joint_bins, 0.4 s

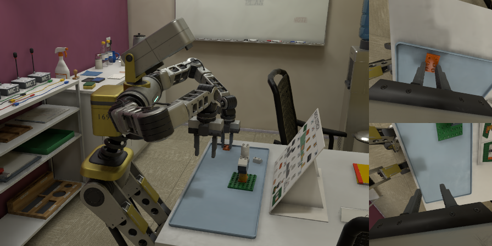R joints 113 59 -97 129 -72 93 -12, 323 -207 190, 0 0 -100, 99 -15 0, 46. L joints 105 62 -124 114 -92 67 -48, 388 283 23, 0 0 -100, 99 -15 0, 25. Torso joints 310. Base. Camera 411 -1484 742, -12 94 -33, 99 13 1

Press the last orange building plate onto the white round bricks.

128 128 128 128 128 128 128 108 140 121 140 132 143 145 135 1 128 128 128 128
